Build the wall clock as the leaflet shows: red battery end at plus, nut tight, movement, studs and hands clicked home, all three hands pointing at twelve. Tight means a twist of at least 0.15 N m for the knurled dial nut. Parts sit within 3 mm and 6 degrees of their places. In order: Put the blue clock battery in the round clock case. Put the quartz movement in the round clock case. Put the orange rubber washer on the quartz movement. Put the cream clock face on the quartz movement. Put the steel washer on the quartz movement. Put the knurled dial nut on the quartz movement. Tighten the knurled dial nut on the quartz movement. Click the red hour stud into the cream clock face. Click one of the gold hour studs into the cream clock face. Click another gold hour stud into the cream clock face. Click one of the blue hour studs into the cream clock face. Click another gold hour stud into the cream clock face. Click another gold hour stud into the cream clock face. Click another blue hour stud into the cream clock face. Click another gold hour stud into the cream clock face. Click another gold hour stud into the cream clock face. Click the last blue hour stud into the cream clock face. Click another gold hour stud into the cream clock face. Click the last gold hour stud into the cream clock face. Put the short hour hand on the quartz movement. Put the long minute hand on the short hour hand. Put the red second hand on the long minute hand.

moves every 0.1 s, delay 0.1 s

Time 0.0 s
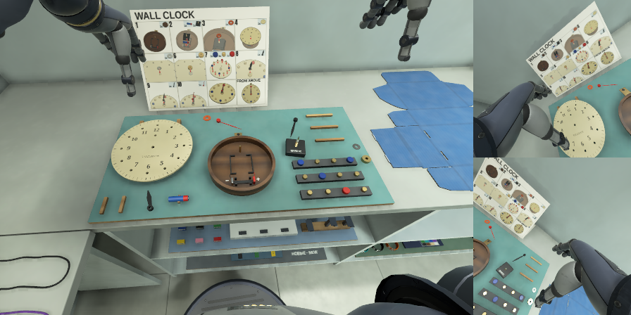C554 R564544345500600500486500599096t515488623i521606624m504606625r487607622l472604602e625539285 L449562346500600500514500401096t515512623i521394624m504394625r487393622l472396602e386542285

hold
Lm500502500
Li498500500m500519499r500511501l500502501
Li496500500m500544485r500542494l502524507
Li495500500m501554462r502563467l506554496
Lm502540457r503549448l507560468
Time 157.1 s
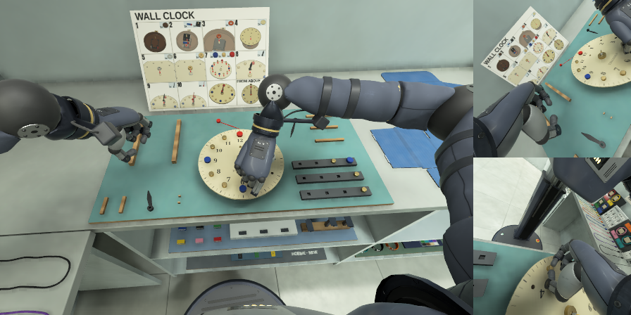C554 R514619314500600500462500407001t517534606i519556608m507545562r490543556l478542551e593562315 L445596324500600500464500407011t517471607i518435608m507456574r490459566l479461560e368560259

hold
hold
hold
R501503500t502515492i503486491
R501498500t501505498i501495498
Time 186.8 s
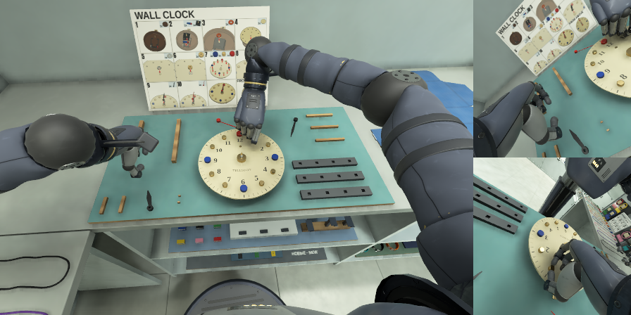C554 R513618353500600500480500402006t518531606i518560608m506545563r490543556l478542551e567561323 L446605320501600500508500400016t517475607i517431608m507456574r490459566l479461560e372566264

R516482494500523500500m500499505r500500503l501498503e538490492 L502516482500471501500
R520487492500528500500m500500506r500499504l501498505e547494487 L502515481499471501500e520515523
R522491490500531501500m500500506l500500504e550498482 L502515480499471501500e521506526
R522491491500531501500t500499501m500500505r500497504l500500502e549497478 L502514479499471500500e520483530
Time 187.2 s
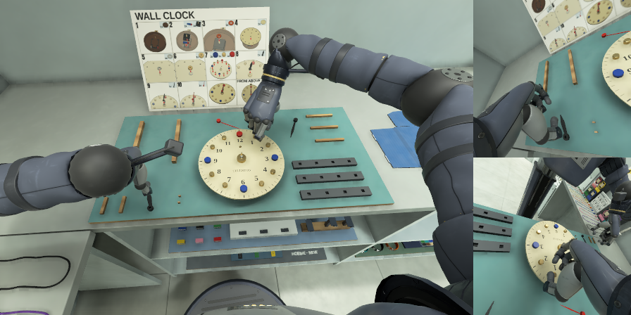C554 R520611350501600501447501415009t518530606i517565608m506544569r490542560l479539555e582558320 L446613312501600500549500413016t517475607i517431608m507456574r490459566l479461560e378573273

R522492491500531500500m500499504r500498504l500500502e546497476 L501513478500471500500e521462534
R522492491499531500500m500500502r500498503e544496473 L500512479499472501500e522459533
R523492490499531501500m500500502r500500502l500500502e542495470 L499514483499475501500e521476525
R523492490500530501500r500500502l500500502 L499516487499481501500e516492516
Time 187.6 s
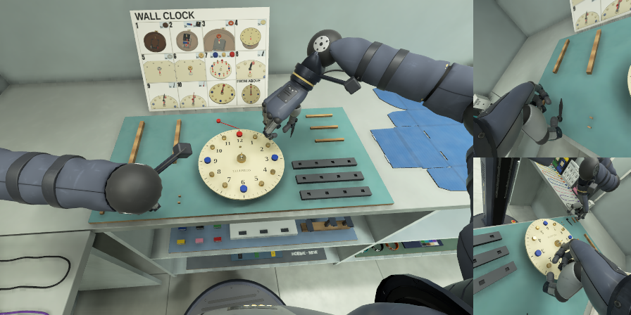C554 R528608347501600500417501444010t518529607i517565608m506544573r490540564l478539557e603557309 L447618304501600501577500437016t517475607i517431608m507456574r490459566l479461560e387562286

R522492491500530500500 L499511492499489501500e509497509
R521492491500531500500r500501501 L499504497499496500500e505494504
R521492490500531500500 L500501499e503491503
R522492490500531500500 Le503491503
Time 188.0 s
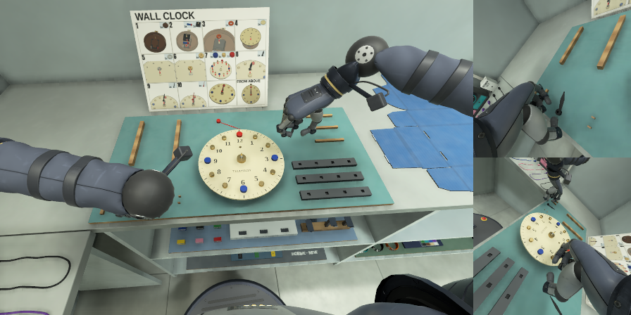C554 R538605343500600500401500486010t518529607i517565608m506544574r490540566l478539559e618554295 L446623301500600500588500452016t517475607i517431608m507456574r490459566l479461560e391559290

R522492491500531500500 L500500500
R522492491500530500500
R522492490499530500500 L499500500500499500500
R521492491499531500500
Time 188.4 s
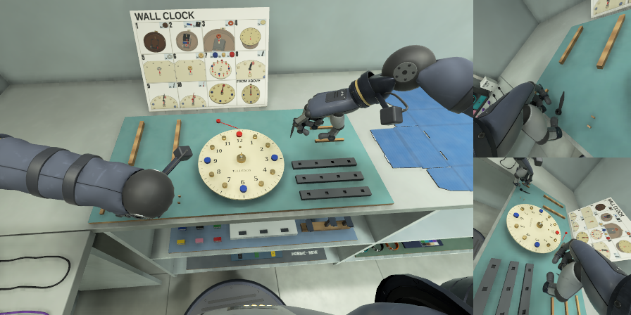C554 R549601338500600500407500537010t518529607i517565608m506544574r490540566l478539559e629552279 L446623301500600500588500452016t517475607i517431608m507456574r490459566l479461560e392557291

R521492491500531500500
R522492491500531500500
R522492491500531500500
R520493492500528500500
